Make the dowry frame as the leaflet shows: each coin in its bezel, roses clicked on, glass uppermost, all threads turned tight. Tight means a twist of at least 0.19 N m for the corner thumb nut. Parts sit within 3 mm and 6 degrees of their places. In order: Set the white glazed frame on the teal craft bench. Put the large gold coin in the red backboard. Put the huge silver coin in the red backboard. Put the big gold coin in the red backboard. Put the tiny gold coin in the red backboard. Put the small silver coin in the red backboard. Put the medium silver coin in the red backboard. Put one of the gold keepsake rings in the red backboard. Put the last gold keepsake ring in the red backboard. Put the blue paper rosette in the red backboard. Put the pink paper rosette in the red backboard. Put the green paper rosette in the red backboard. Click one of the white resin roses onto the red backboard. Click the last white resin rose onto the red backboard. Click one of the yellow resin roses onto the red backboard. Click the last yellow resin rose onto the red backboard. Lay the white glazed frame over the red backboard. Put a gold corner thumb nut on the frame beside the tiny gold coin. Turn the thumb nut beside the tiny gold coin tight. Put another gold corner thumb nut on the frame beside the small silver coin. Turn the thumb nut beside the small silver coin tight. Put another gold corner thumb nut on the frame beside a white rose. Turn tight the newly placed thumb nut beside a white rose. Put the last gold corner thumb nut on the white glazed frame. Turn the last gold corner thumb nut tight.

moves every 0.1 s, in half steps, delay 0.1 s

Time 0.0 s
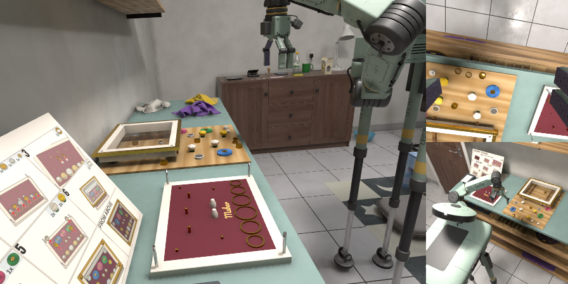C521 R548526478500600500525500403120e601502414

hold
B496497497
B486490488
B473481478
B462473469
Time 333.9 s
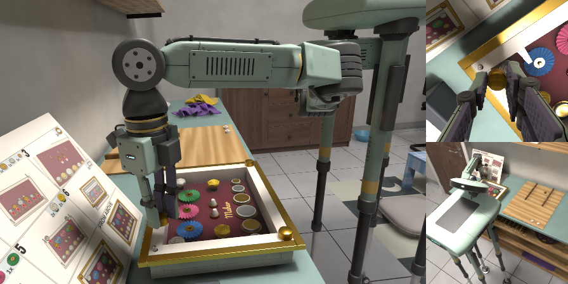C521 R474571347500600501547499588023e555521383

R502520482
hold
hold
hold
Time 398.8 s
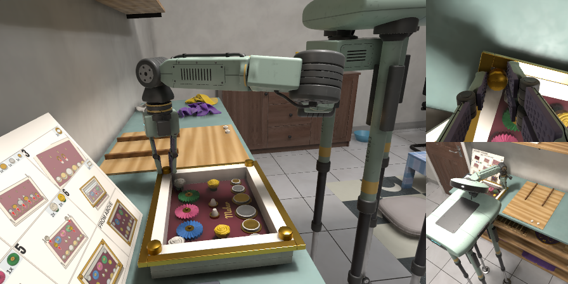C521 R463580417499600500594501533023e548523384

hold
hold
R500500500500544500500
R500500500500590500500
R500500500500608500500
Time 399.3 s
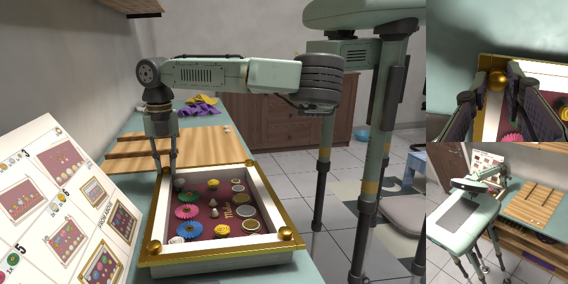C521 R463580417499600500599501512023e548524384

R500500500498608500500e495524495
R500500500498606500500
R500500500498606500500e495518497
R500500500498606500500
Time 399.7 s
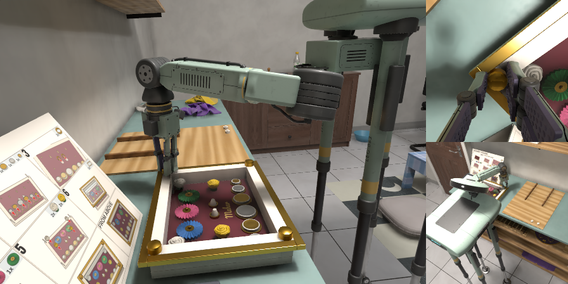C521 R463580417499600500577501436023e547531383

R500500500498608500500e496518497
R500500500498608500500
R500500500498608500500e498516498
R500500500498606502500
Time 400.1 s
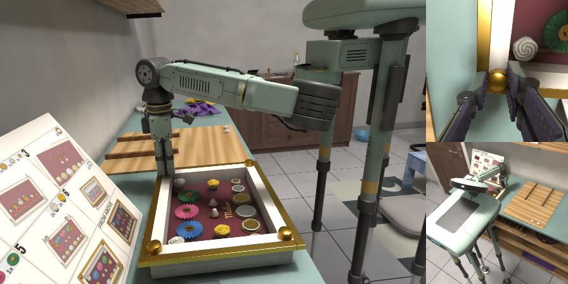C521 R463580417499600501507501400023e546535382

R500500498496606501500e496514499
R500500500496608501500e500492502
R500500500498608500500e504478503
R500500498498608502500
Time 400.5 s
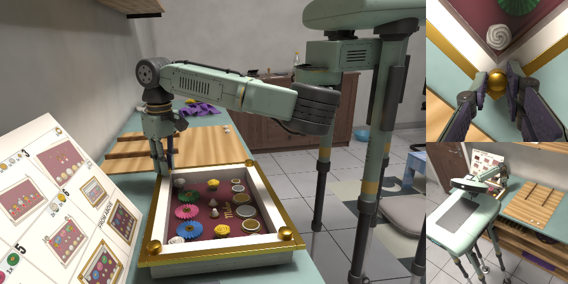C521 R463580417499600501434500425023e546537382

R500500498498608502500e496512499
R500500500498608502500e496512499
R500500500498602502500e504486501
R500500500498580502500e506480501
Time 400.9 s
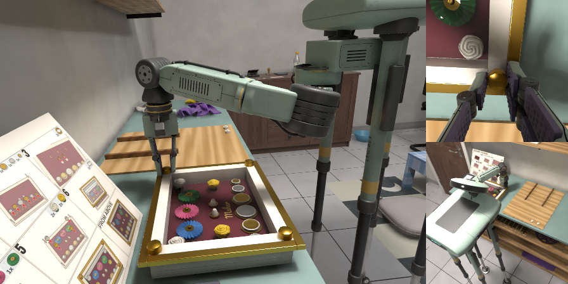C521 R463580417499600500400499496023e545538382

R500500500498552502500
R500500500500542500500e500502500
R500500500500540500500
R500500500500538500500
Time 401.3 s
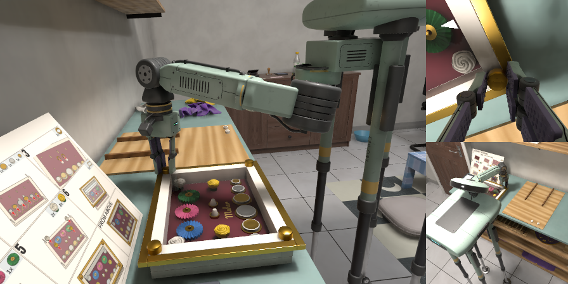C521 R463580417499600500407499536023e546536382

R500500500500540500500
R500500500500540500500e500500500
R500500500500538500500
R500500500500530502500
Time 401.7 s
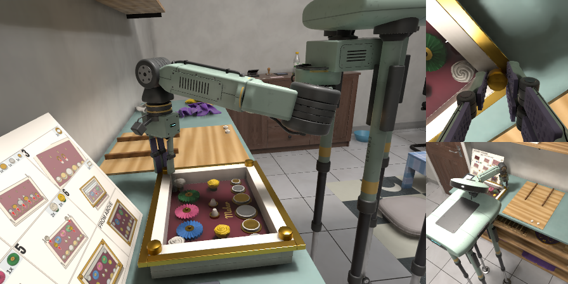C521 R463580417499600500421499561023e545537382

R500500500500520500500
R500500500500514500500
R500500500500514500500
R500500500500514500500
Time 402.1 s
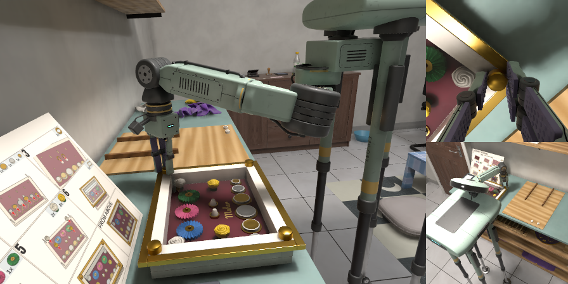C521 R463581417499600500430499571023e545538382

R500500500500516500500
R500500500500516500500
R500500500500514500500
R500500500500500500500
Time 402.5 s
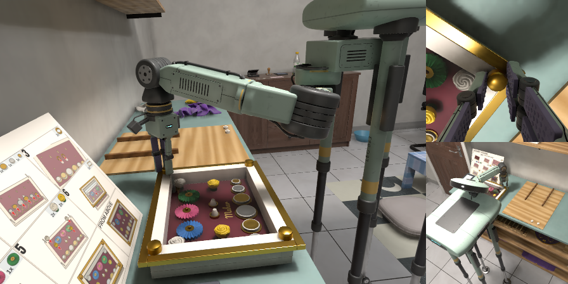C521 R463581417499600500438499579023e545539382

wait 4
R500500500500498500512
hold
hold
hold
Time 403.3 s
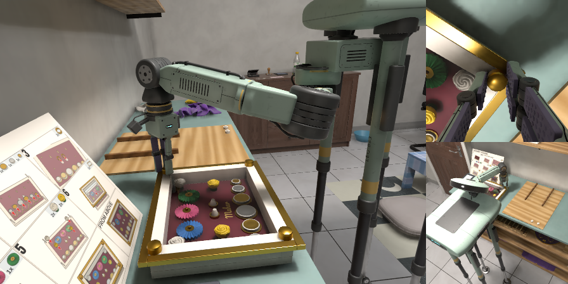C521 R463581417499600500438499578022e545539382

hold
hold
hold
hold
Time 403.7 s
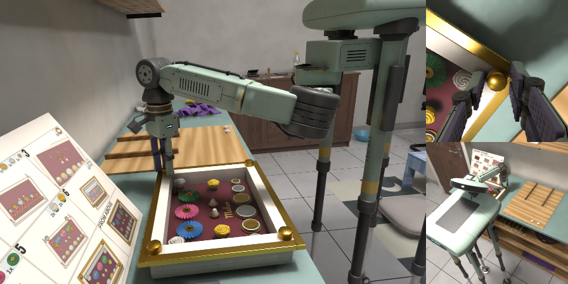C521 R463581417499600500437499578034e545539382

hold
R500490500e502482502
R500476500e507458505
R504452501e509448508
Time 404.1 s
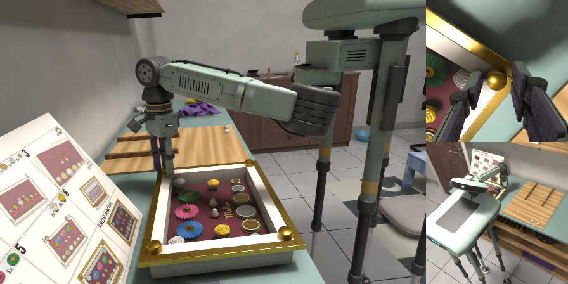C521 R463579417499600500437499578035e545537382

R507432504500500500535e509454508
R520424510e511460506
R536426515e520464504
R551436520e531468500
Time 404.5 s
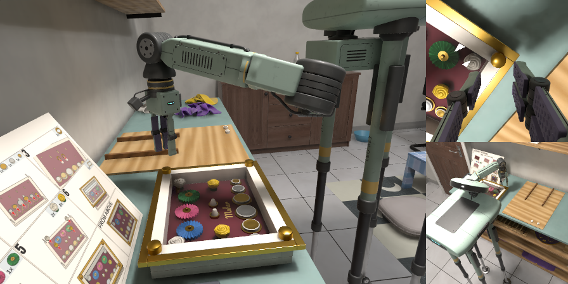C521 R467564418498600500437499578042e547527383

R560448524e537474497
R560460526e538480495
R554472523e531486496
R539482518e523492496
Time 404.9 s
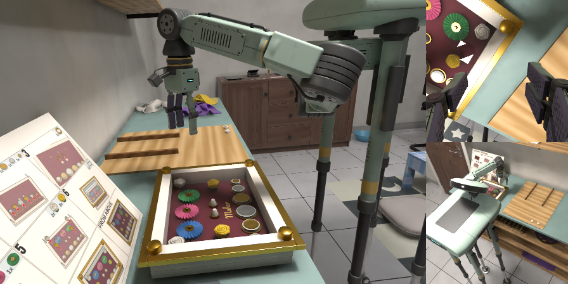C521 R479554423498600500437499578070e555521383

R528488512e515494499
R515494507
hold
R500500500
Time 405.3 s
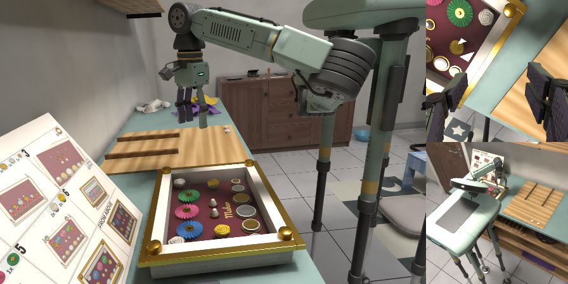C521 R484552426498600500437499578070e559520382

hold
hold
hold
hold
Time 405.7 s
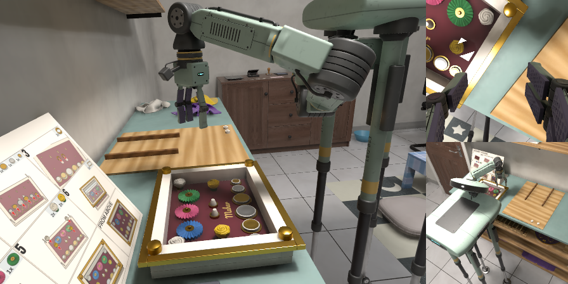C521 R484552426499600500437499578070e559520383

hold
hold
hold
hold
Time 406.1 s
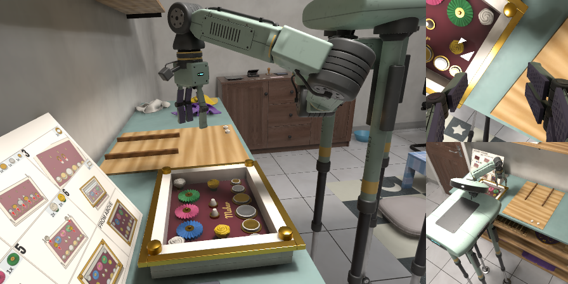C521 R484552426499600500437499578070e559520383

done
